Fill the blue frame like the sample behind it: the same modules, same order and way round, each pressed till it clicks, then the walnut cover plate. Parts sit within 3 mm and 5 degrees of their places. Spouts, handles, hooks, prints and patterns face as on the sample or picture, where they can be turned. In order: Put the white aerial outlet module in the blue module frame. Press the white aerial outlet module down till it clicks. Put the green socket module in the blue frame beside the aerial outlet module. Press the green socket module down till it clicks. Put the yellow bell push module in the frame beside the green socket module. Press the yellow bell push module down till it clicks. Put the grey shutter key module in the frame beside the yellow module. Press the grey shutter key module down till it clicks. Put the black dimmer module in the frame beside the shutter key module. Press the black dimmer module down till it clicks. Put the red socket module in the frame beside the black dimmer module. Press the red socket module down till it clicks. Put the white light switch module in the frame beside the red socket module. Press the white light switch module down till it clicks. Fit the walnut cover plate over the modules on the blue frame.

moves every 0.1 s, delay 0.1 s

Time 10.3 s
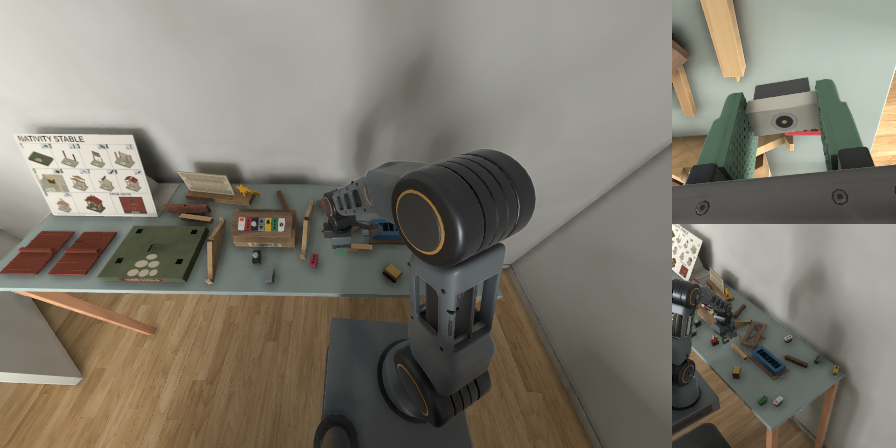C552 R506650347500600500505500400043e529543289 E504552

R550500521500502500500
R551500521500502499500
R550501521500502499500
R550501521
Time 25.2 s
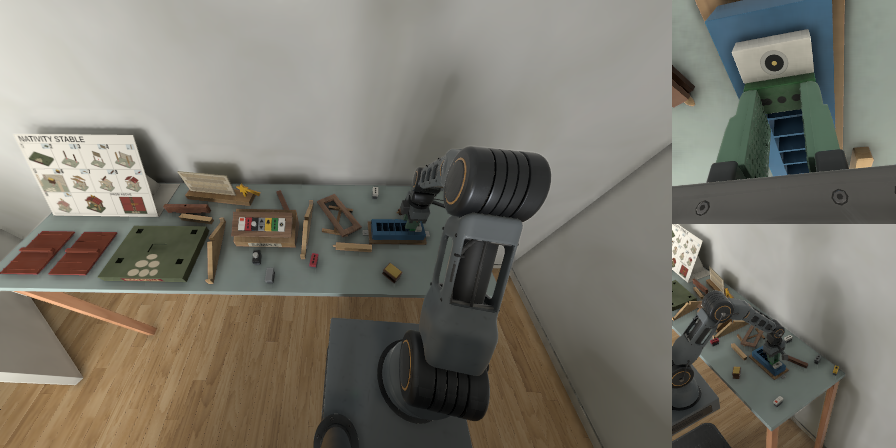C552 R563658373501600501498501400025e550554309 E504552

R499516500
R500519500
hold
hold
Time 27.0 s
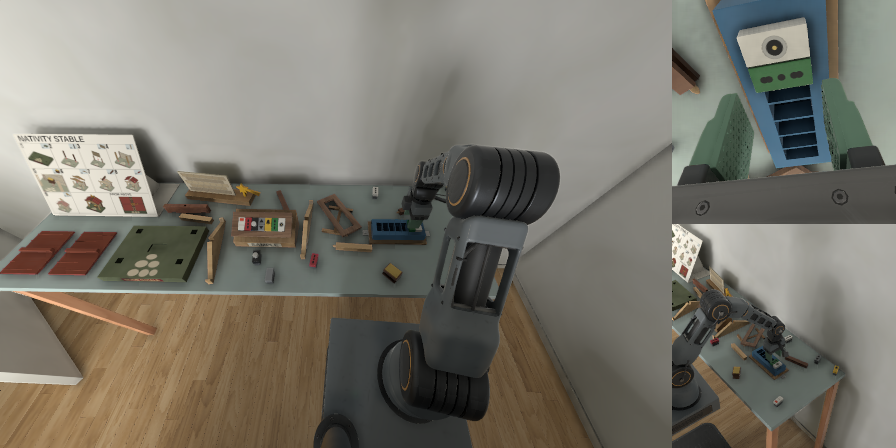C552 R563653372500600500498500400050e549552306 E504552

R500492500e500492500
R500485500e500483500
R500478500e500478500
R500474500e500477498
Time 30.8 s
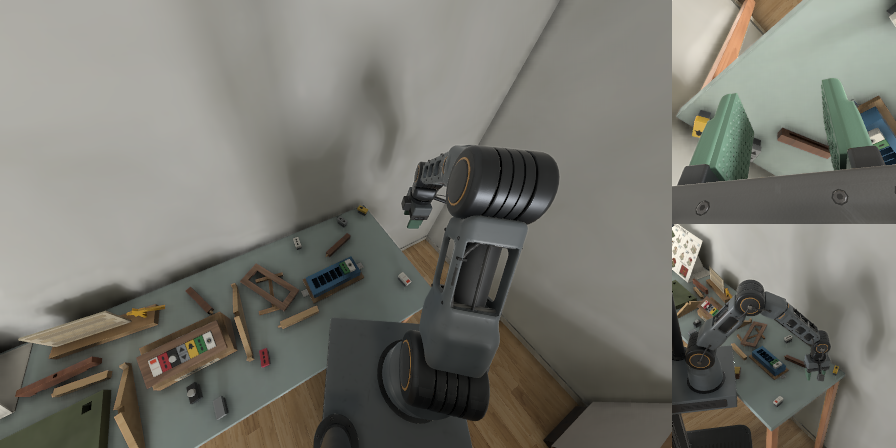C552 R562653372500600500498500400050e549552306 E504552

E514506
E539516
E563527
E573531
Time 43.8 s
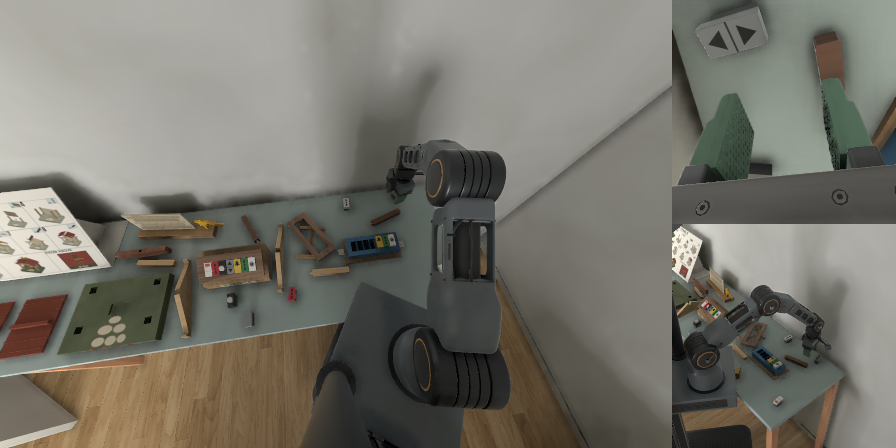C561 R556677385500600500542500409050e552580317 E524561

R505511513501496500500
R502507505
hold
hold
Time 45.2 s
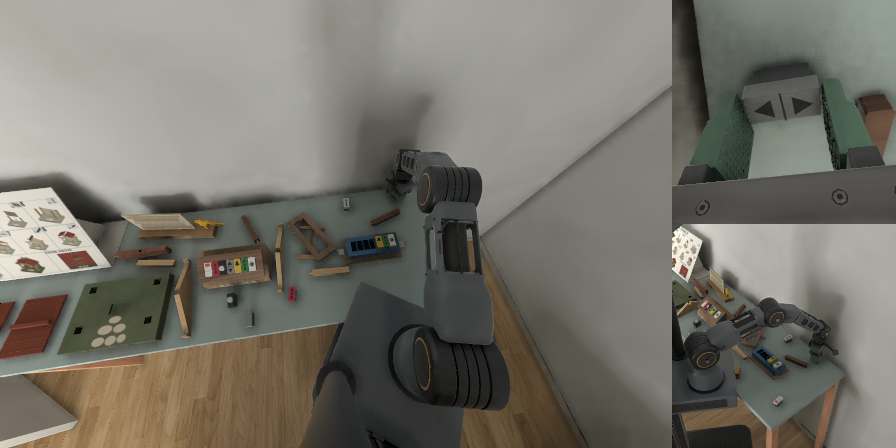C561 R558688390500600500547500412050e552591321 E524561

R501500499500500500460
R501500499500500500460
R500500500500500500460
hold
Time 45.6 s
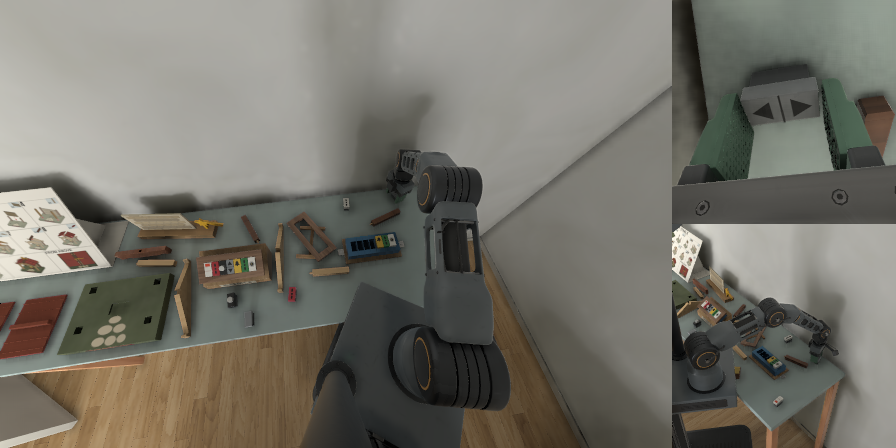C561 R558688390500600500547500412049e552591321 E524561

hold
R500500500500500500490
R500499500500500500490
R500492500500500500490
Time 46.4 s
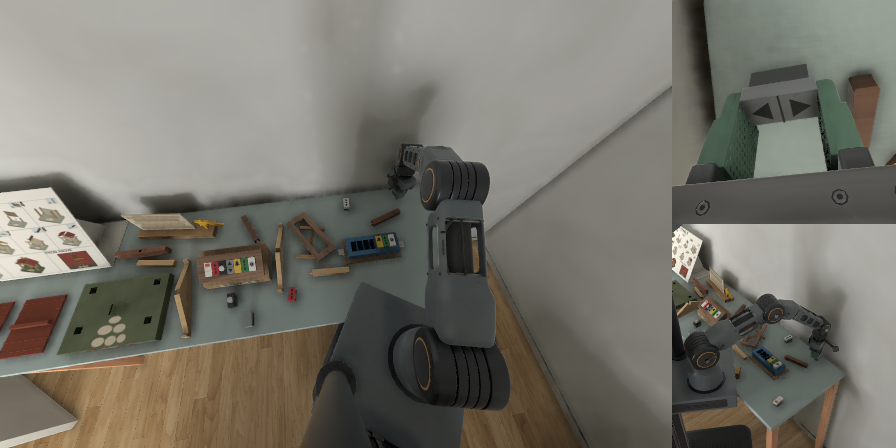C561 R557678388500600500547501412043e552582317 E524561

R482476467500502500500
R478484459499504500500
R477490456499505500500
R477494455499507500500
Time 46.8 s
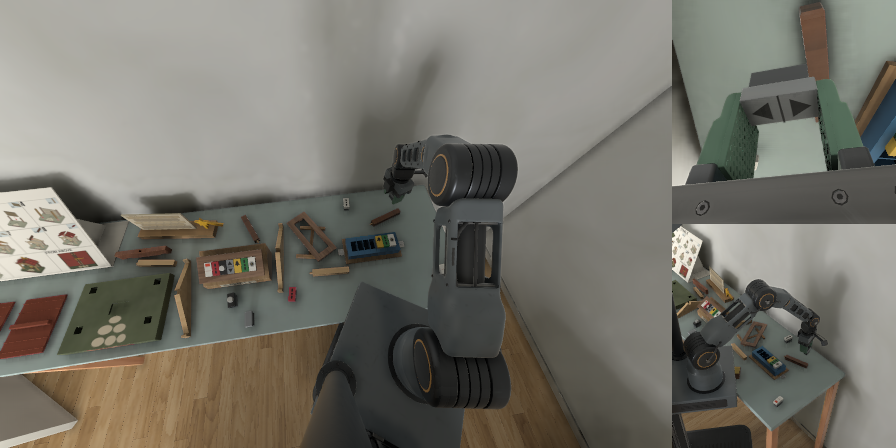C561 R549670374500600500543500410043e548568310 E524561

R476495455499509500500
R476496455500510500500
R476498456500510500500
R477499456499510500500
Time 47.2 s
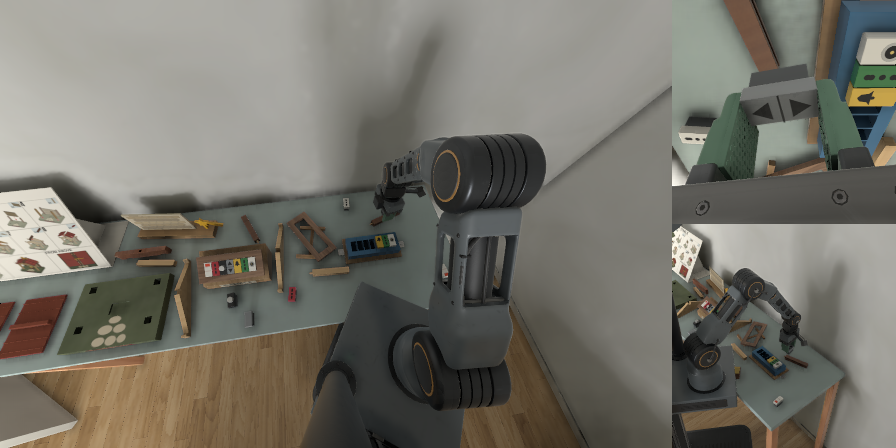C561 R538668354500600501531501405043e543556300 E524561

R478501459499509500500
R481505465500508500500
R485508472500506500500
R491511482499504500500
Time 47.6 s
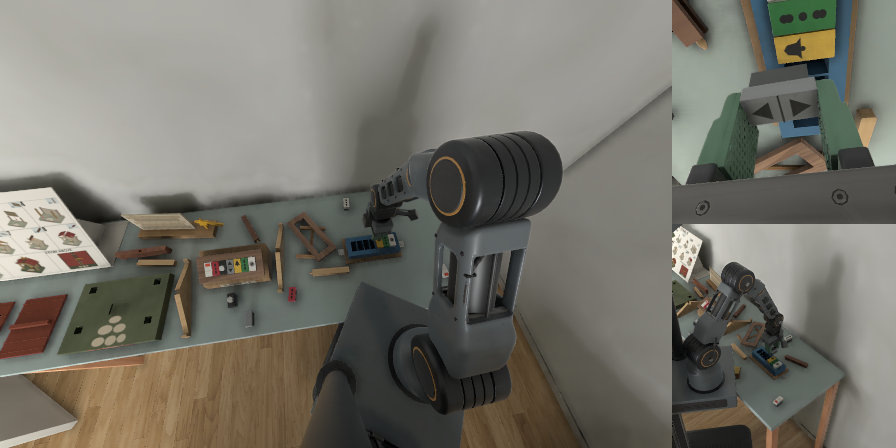C561 R529670338500600500518500402043e538550292 E524561

R495512491499503500500
R498508497
hold
hold
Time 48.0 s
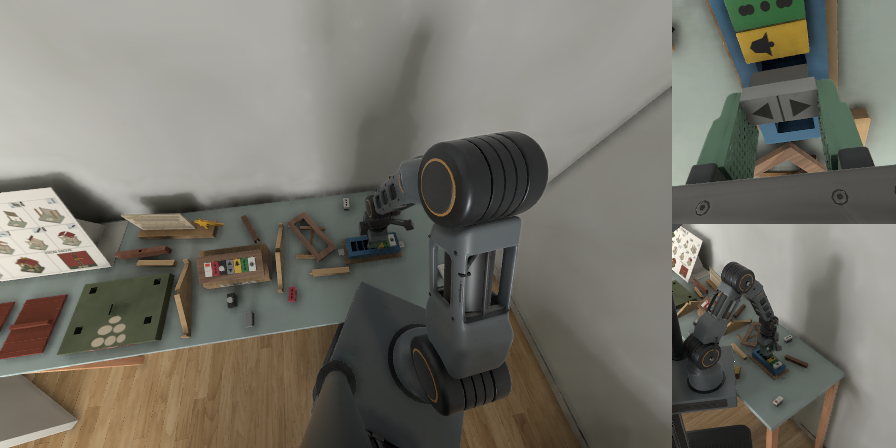C561 R527674334500600500514500401043e536551293 E524561

hold
R501507501
R501513500501499500500
R501512500
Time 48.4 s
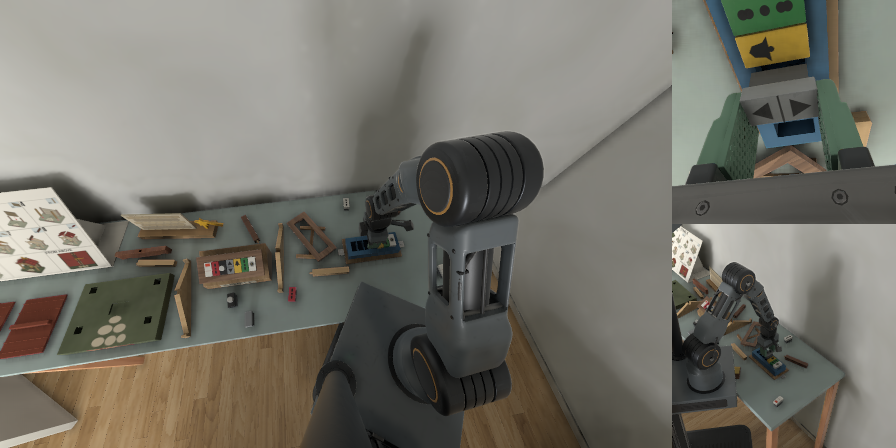C561 R527676334500600500515500401043e536551294 E524561

R501509500
R500508500
R500508500
R500508500
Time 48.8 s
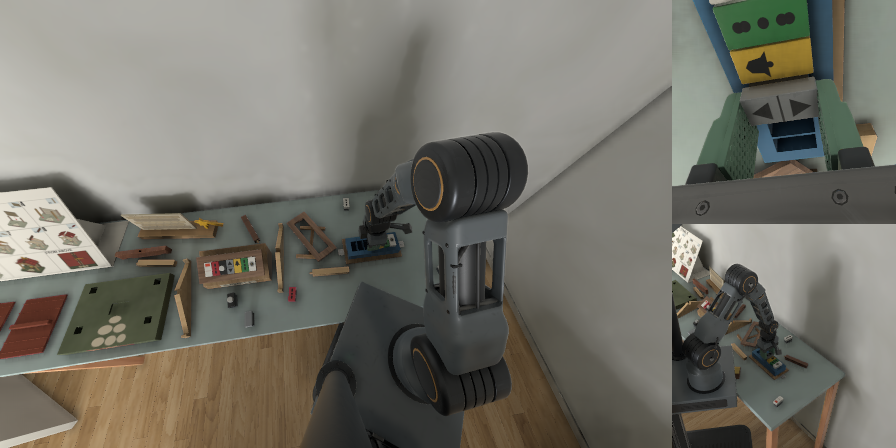C561 R527680334500600500515500401043e535554297 E524561

R501510500
hold
hold
hold
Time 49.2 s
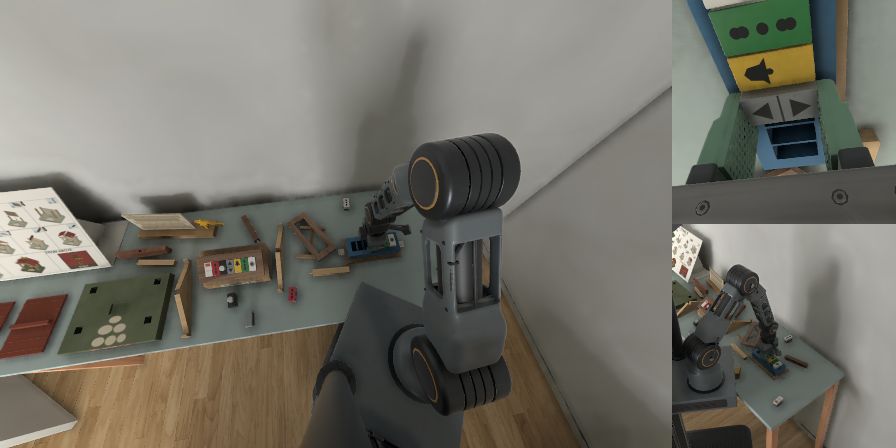C561 R527682334500600501515501401043e535555298 E524561

R500502500
R500500500500500500510
R500500500500500500507
hold
hold
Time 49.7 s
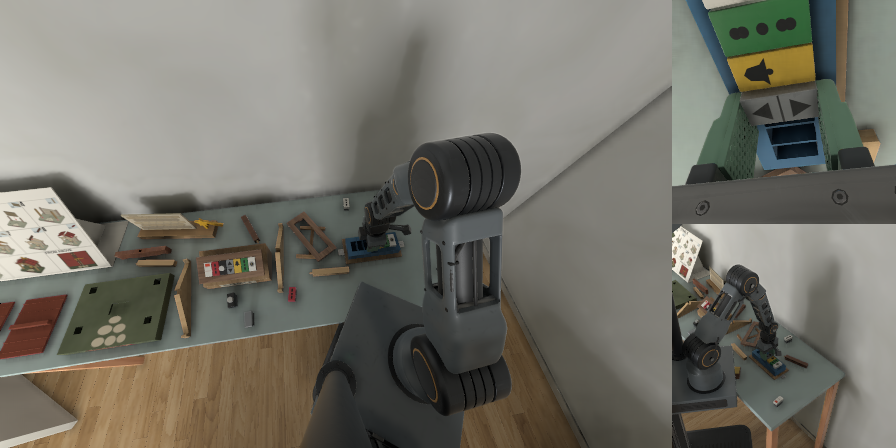C561 R527681334500600501515501401043e535555298 E524561

hold
hold
R500498500
R501491500
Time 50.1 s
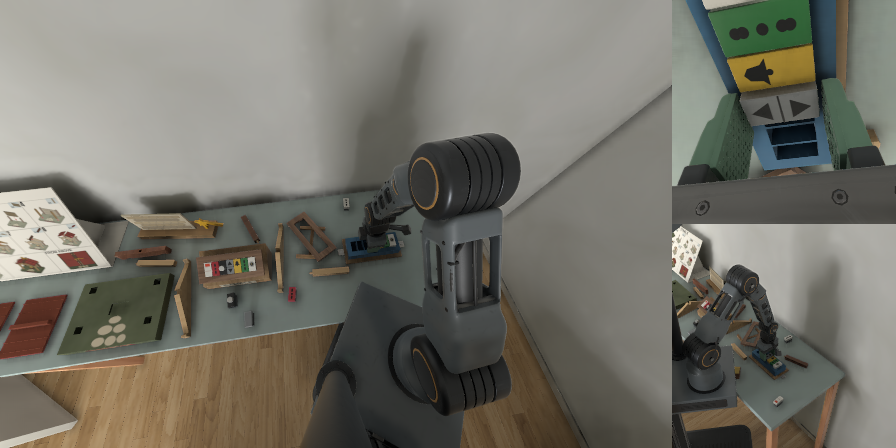C561 R527681334500600501515501401050e535555298 E524561

R501485500
R500489500
R500496500499500500500
hold
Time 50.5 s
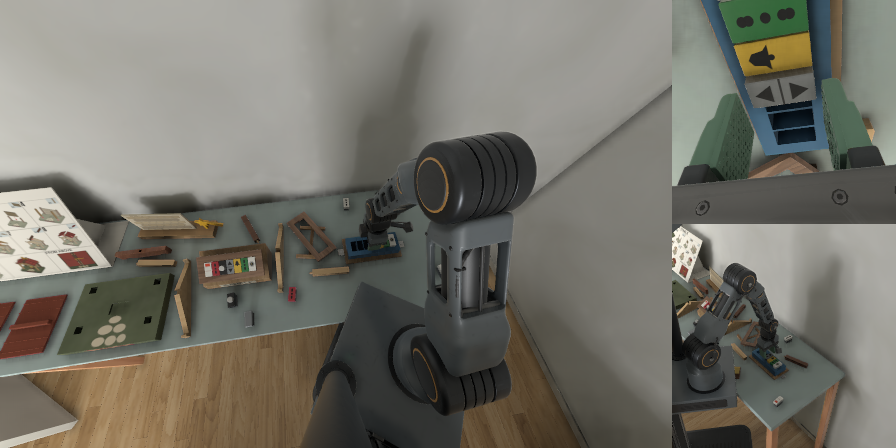C561 R527677334500600500515500401050e536552295 E524561

R500500500500500500475
R500500500
hold
hold
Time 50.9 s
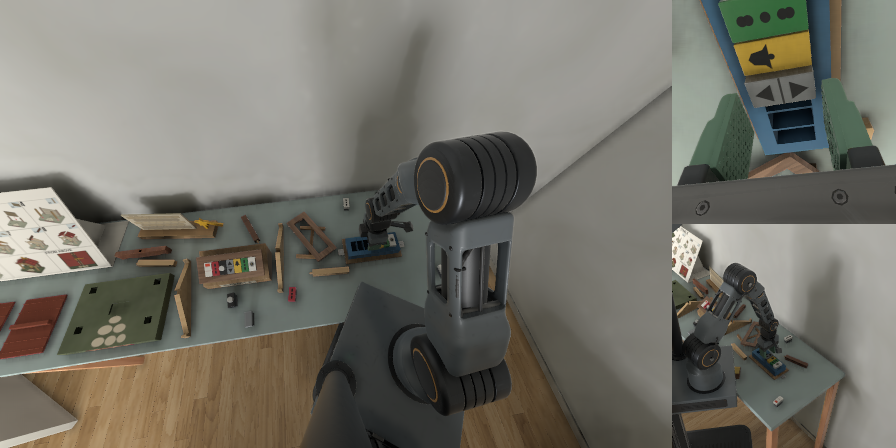C561 R528677334500600500515500401050e536552295 E524561

hold
hold
hold
hold
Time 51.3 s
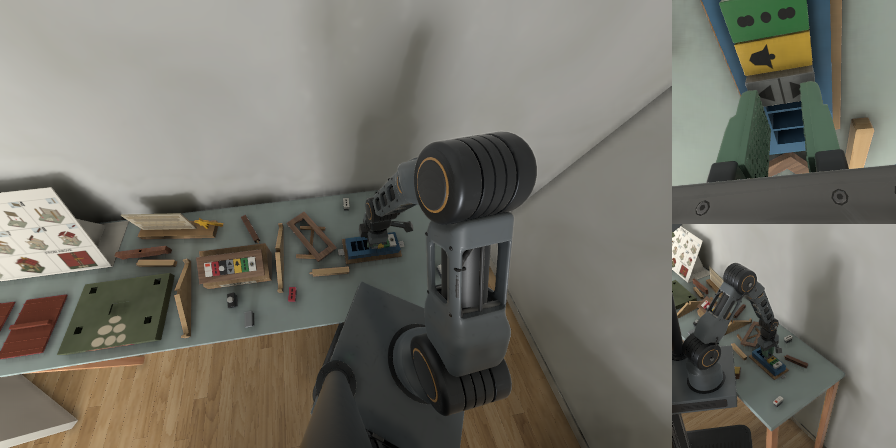C561 R528677334500600500515500401025e536552295 E524561

R500501500
R500503500
R500506500
R500508500
R500508500
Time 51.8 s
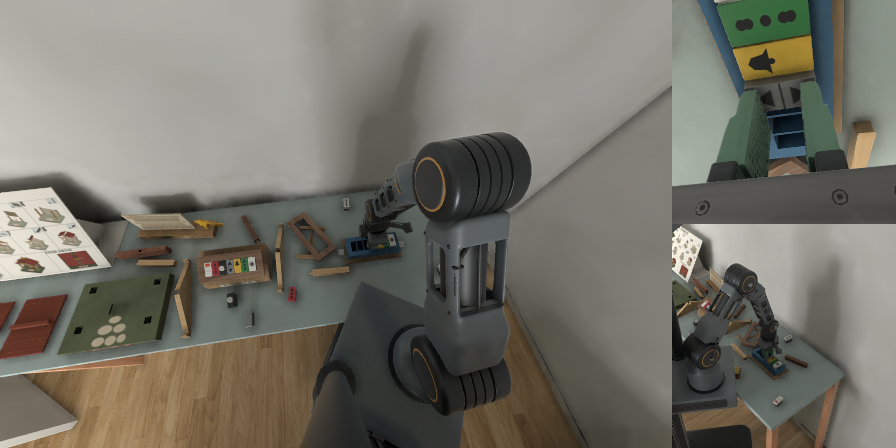C561 R528679334500600500515500401025e536553296 E524561

R500510500
R500513500
R500516500
R500518500
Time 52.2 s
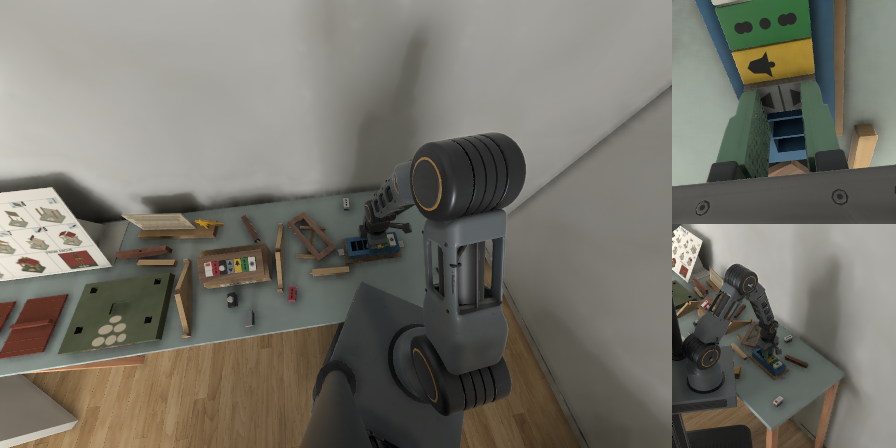C560 R527680335501600501515500401025e535554298 E524561

R500518500
hold
hold
R500506500
R499497499499500501525
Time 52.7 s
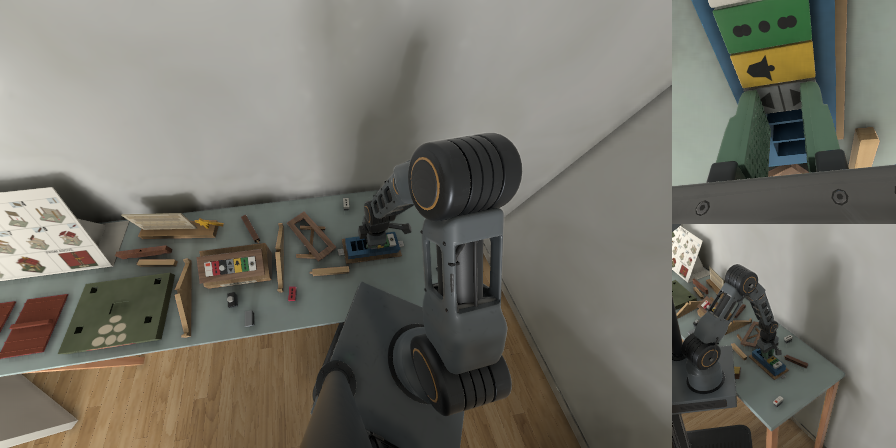C560 R527680335501600501515501401025e535555299 E524561

R495485498
R488475495
R474478488
R460486483
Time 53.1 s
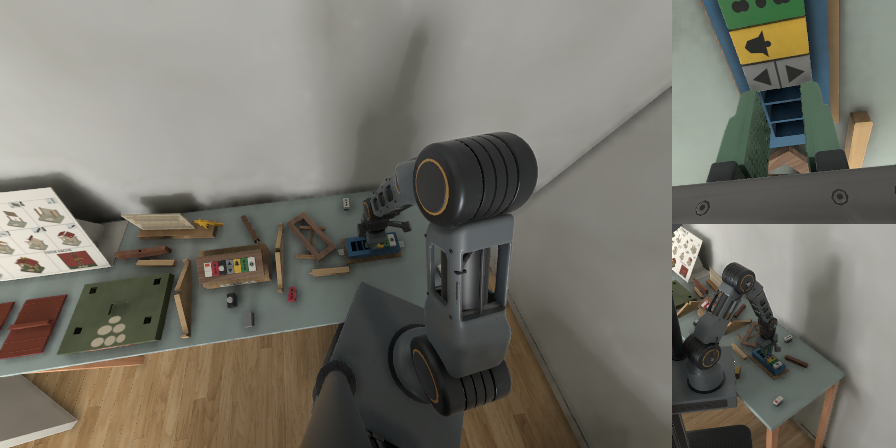C561 R525674333500600500515500401029e535551293 E524561

R453492481
R451495479500499500500
R451496479
R450495479500499500500
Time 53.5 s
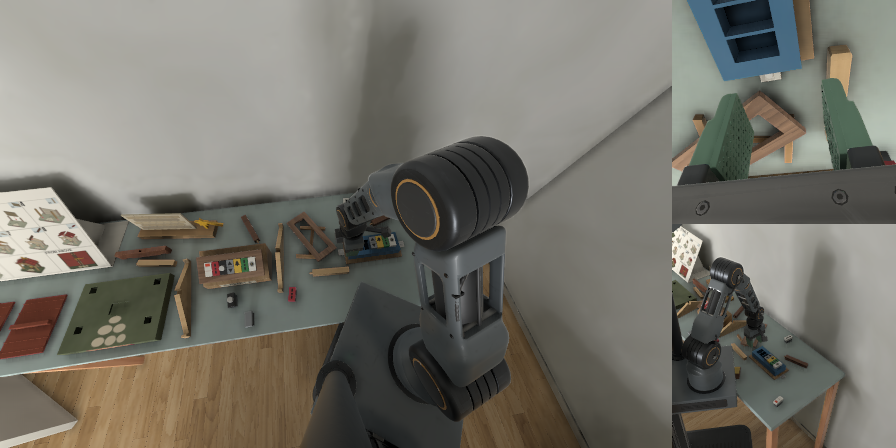C561 R506670325500600500516500401050e526548286 E524561

R450495479500498500500
R450496479
R450496480500498501500
R450496480500497501500
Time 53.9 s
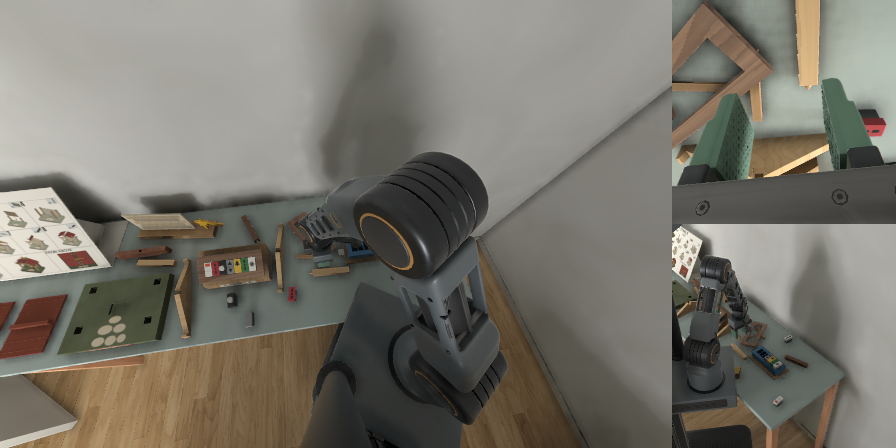C561 R481668314501600500518500402050e513549278 E524561

R450496479
R451497479500498500500
R450497479500497500500
R449498479499497501500
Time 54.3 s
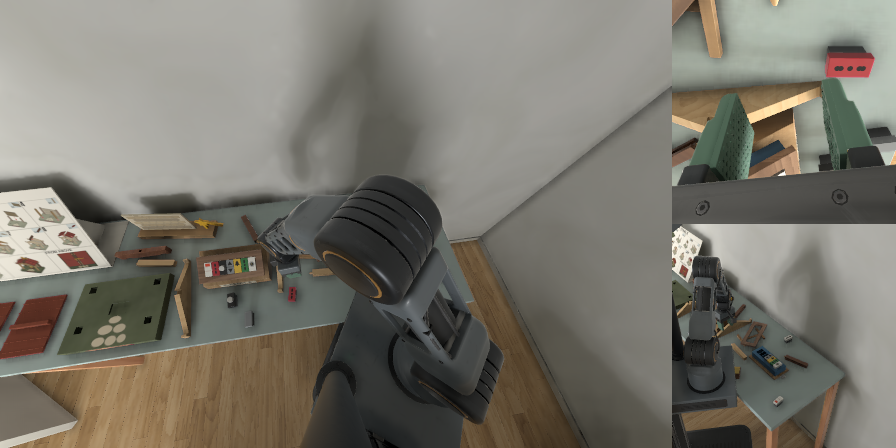C561 R461666306500600501521500402050e506552274 E524561

R450499480499498501500
R450500480500498500500
R450501479500498500500
R450503479500498501500
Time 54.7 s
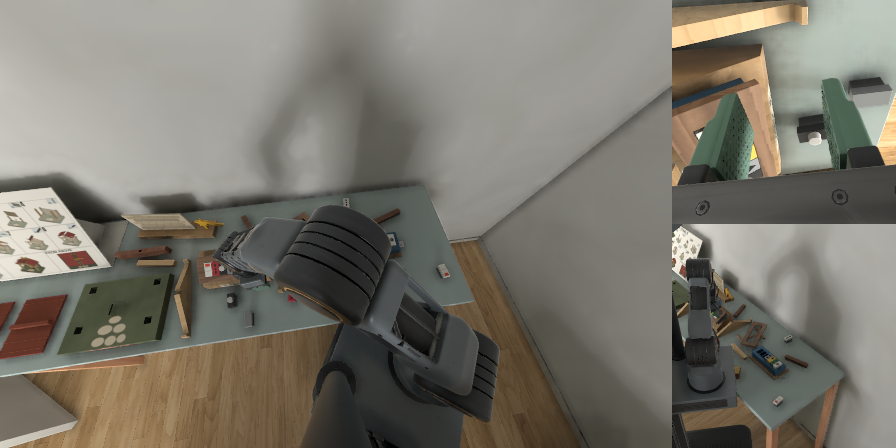C561 R439665297501600500525500403050e495558270 E524561

R452508480500498501500
R455513481
R466520486500499501500
R479526492500499501500
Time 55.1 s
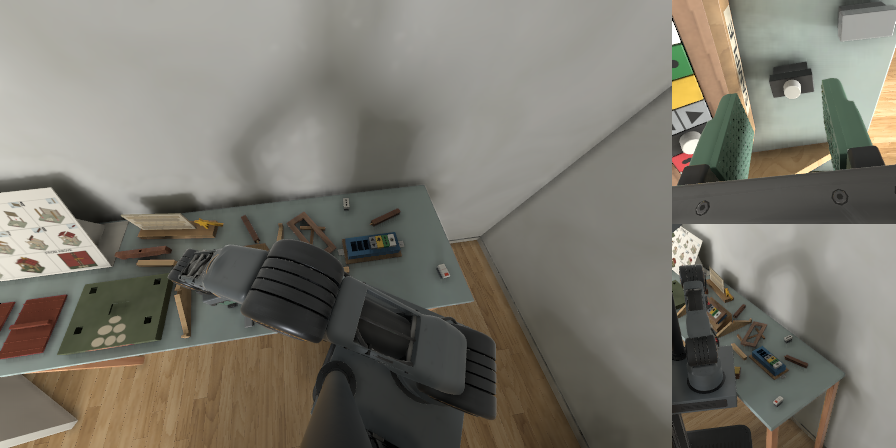C561 R416670287500600500528500404050e482574265 E524561

R490524497
R497518499
R500509500
hold
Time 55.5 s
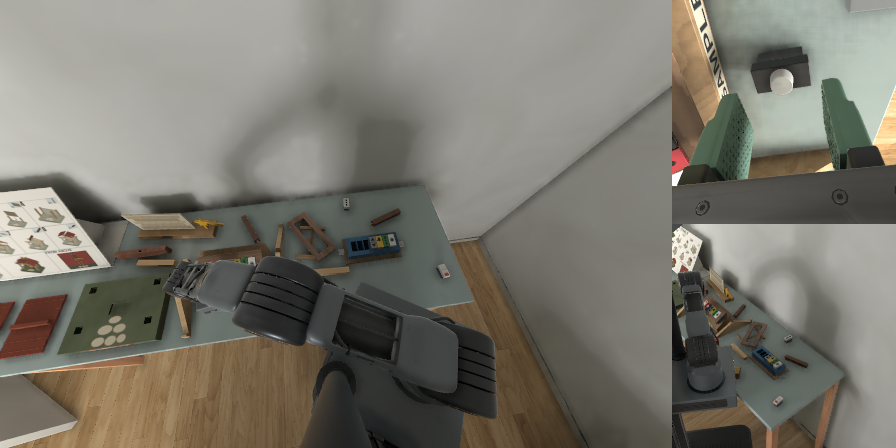C561 R412678286500600500528500404050e478580265 E524561

hold
hold
R498504500
R496508500
R496512500
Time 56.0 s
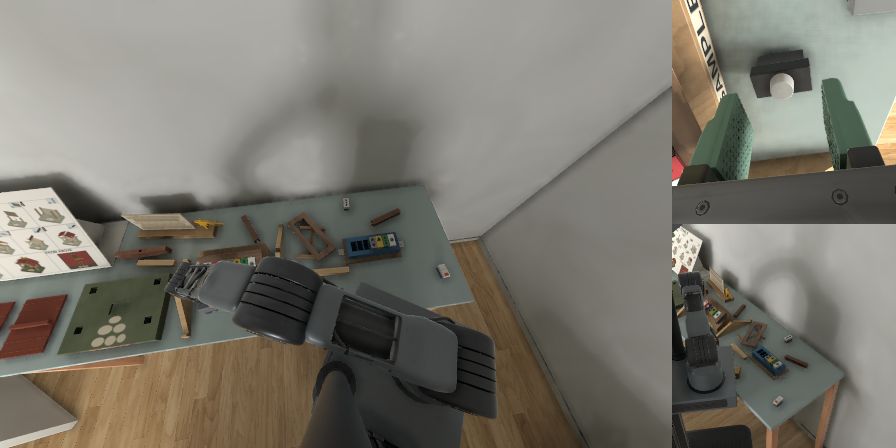C561 R411680286500600500528500404050e477582266 E524561

R497513500
R499516499
R500516500
R500510500
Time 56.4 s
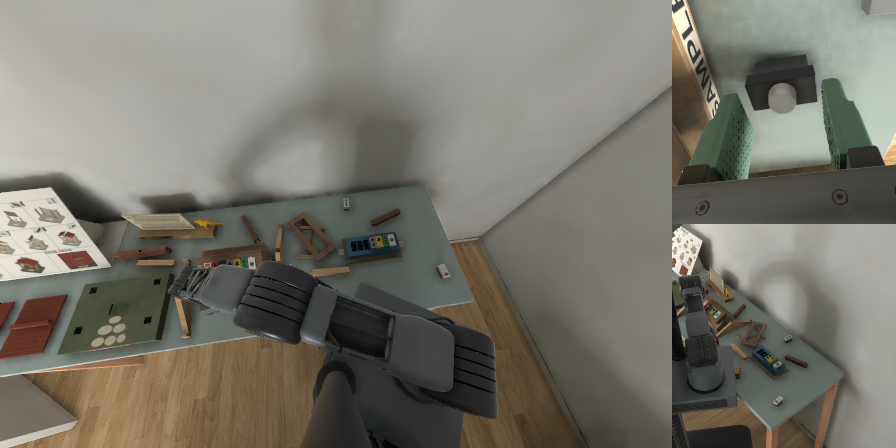C561 R410685285500600500528500404050e476586266 E524561

hold
hold
R501500500500500500460
R501500500500500500460
R500500500500500500460
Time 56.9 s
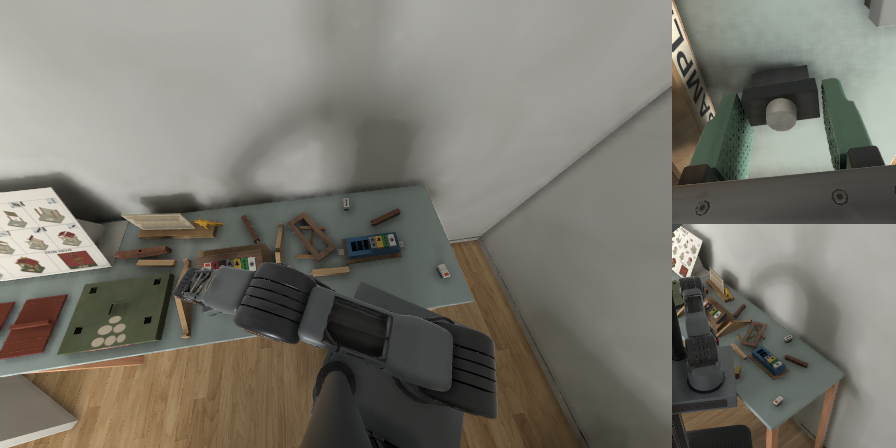C561 R410688285500600500528500404050e475588266 E524561

hold
hold
R500500500500500500490
R500498500500500500490
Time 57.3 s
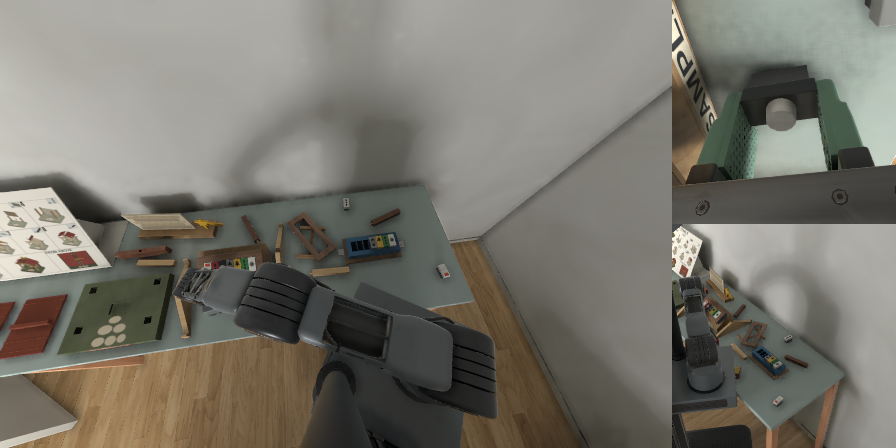C561 R410688286500600500528500404043e475588266 E524561

R500491500500500500490
R501482500
R501470500
R502461501
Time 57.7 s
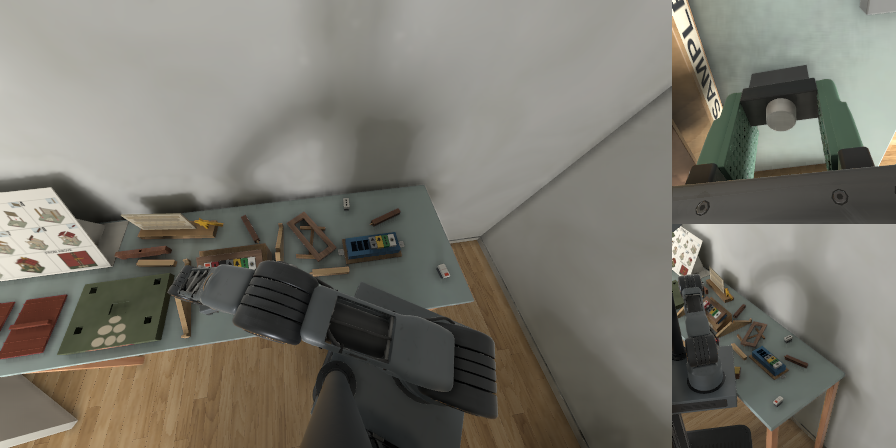C561 R410683285500600500528500404043e476585266 E524561

R508455504
R518455508
R532465513
R544480518500501499500
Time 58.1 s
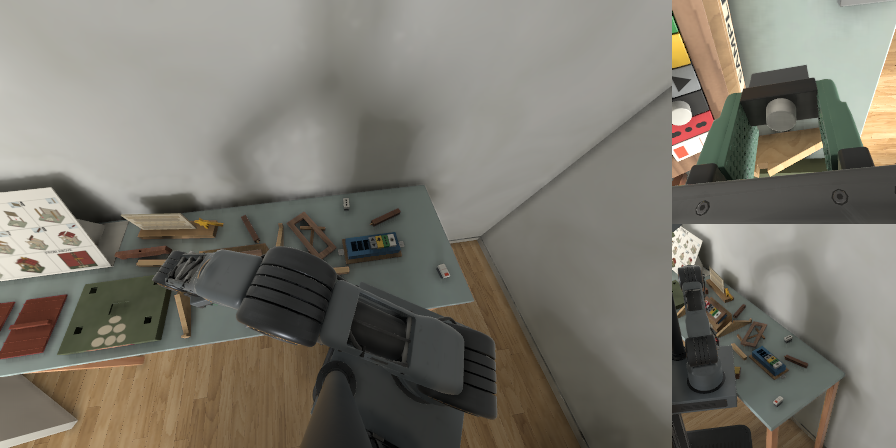C561 R416664288499600500528500404043e483571265 E524561

R549490521
R550495522500501499500
R550498521500502500500
R550500521500502500500
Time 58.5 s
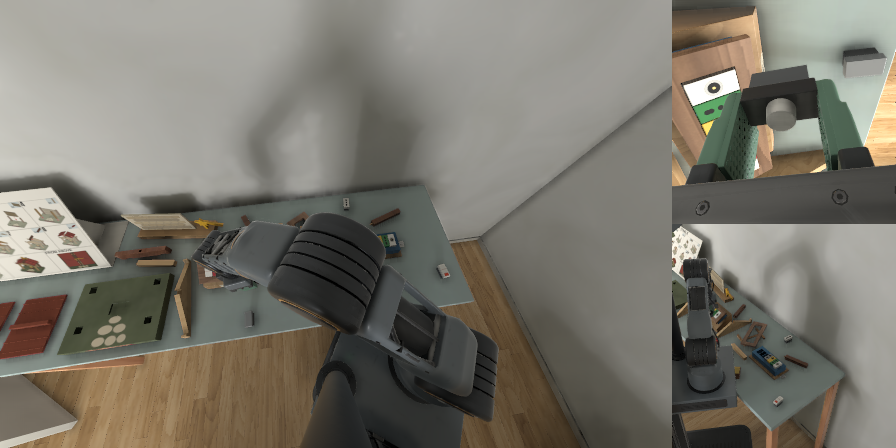C561 R437660297500600500527500404043e495558268 E524561

R550502522500502499500
R550503522500502499500
R550504522500502500500
R551505521500502500500
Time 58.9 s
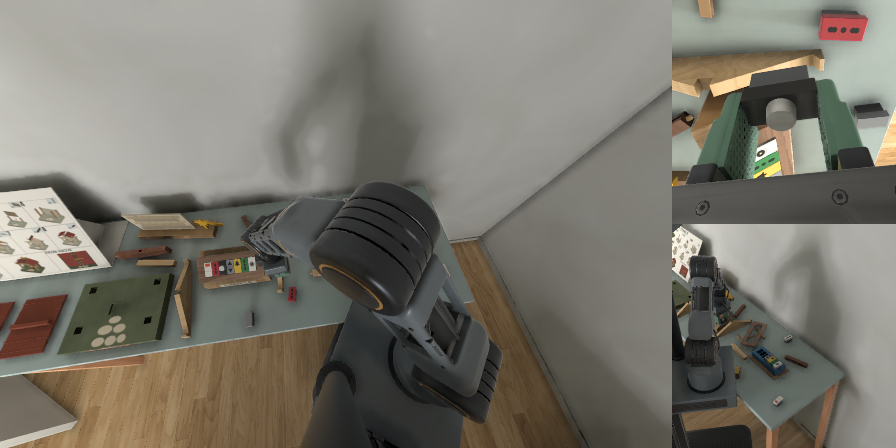C561 R460661307500600500523500403043e506551272 E524561

R550506521500503499500
R549506521500503499500
R549506521500502500500
R550506521500502500500
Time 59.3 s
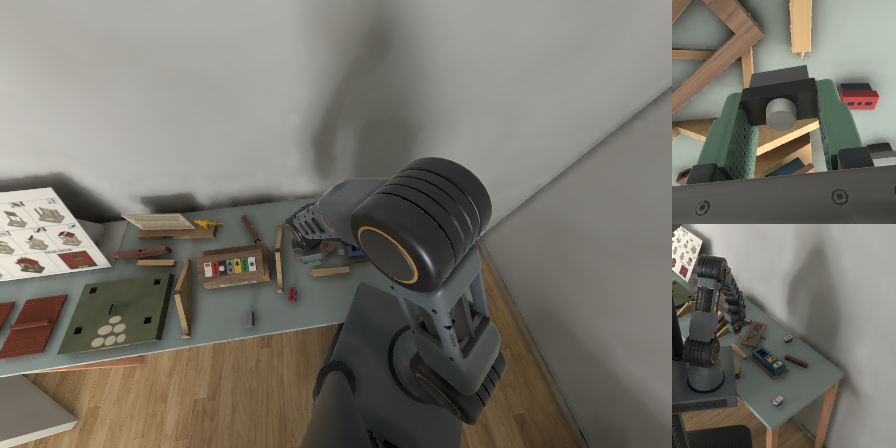C561 R482663316500600500519500402043e516547277 E524561

R550506522
R549506522501502499500
R549507522
R547508521500501500500
